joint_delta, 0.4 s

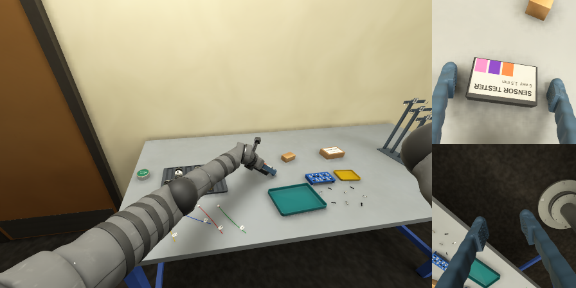R joints 102 -6 66 101 -45 -145 58, 384 -541 342, 8 -2 -100, -98 17 -8, 45. L joints 67 0 -55 31 -139 45 -17, 853 8 23, 64 -35 -68, -48 -88 0, 124. Camera 106 26 599, 81 25 -53, 30 -96 0

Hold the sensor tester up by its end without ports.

L500500498502494500509460
